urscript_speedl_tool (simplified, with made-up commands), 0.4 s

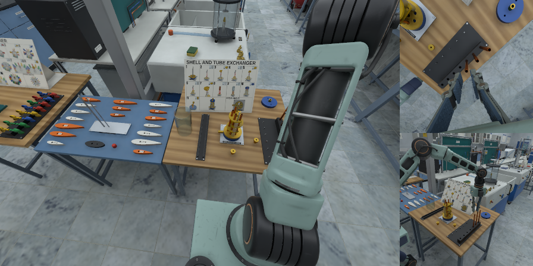R 456 484 495, 0 100 0, 59 0 80, 22. Base. Camera 704, 0 81 59, 100 0 0

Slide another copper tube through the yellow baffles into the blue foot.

speedl(in_tool([0.000, 0.001, 0.090, 0.00, 0.00, 0.00]), a=5)
rq_move(215)
set_base([0.000, 0.000, 0.000])
